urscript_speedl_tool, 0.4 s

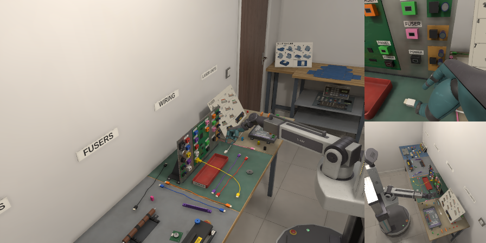R 256 1046 1618, -40 77 -50, -78 0 62, 12, tips 15 26 122, 15 69 123, 6 36 87, -9 31 79, -18 32 70. Base. Camera 1964, -3 47 88, 100 6 0

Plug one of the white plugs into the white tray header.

speedl(in_tool([-0.007, 0.003, 0.116, 0.11, 0.00, -0.14]), a=5)
rq_move(223)
set_thumb([0.000, 0.000, 0.000])
set_index([0.000, 0.000, 0.000])
set_middle([0.000, 0.000, 0.000])
set_ring([0.000, 0.000, 0.000])
set_little([0.000, 0.000, 0.000])
set_base([0.000, 0.000, 0.000])
